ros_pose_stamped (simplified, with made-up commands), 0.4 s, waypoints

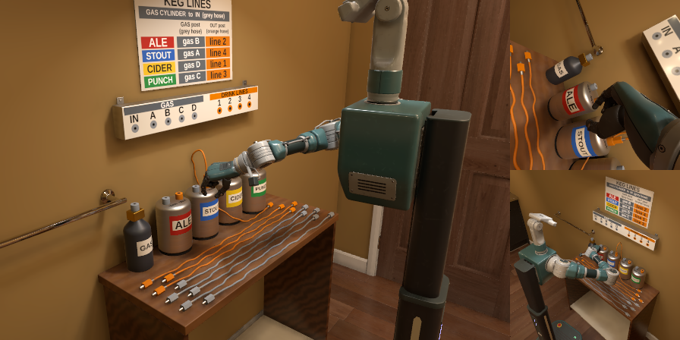R 585 -61 221, 46 -15 -87, 74 60 29, 13, tips 15 28 124, 15 67 125, 7 43 74, -10 41 66, -21 39 60. Base. Camera -152 961 727, 46 -83 -32, -87 -49 1
pose: {position: {x: 0.5848, y: -0.0608, z: 0.2206}, orientation: {x: 0.444, y: 0.860, z: 0.041, w: 0.247}}
gripper: {position: 0.0126}
thumb: {thumb_x: 0.0148, thumb_y: 0.0275, thumb_z: 0.1240}
index: {index_x: 0.0151, index_y: 0.0669, index_z: 0.1250}
middle: {middle_x: 0.0066, middle_y: 0.0433, middle_z: 0.0737}
ring: {ring_x: -0.0098, ring_y: 0.0407, ring_z: 0.0658}
little: {little_x: -0.0213, little_y: 0.0391, little_z: 0.0596}
base: {forward: 0.0000, left: 0.0000, turn_left: 0.000}

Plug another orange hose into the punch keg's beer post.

pose: {position: {x: 0.5760, y: 0.0431, z: 0.1923}, orientation: {x: 0.573, y: 0.810, z: 0.097, w: 0.075}}
gripper: {position: 0.0124}
thumb: {thumb_x: 0.0150, thumb_y: 0.0277, thumb_z: 0.1240}
index: {index_x: 0.0144, index_y: 0.0670, index_z: 0.1248}
middle: {middle_x: 0.0066, middle_y: 0.0434, middle_z: 0.0739}
ring: {ring_x: -0.0098, ring_y: 0.0408, ring_z: 0.0655}
little: {little_x: -0.0211, little_y: 0.0392, little_z: 0.0596}
base: {forward: 0.0000, left: -0.0001, turn_left: 0.000}
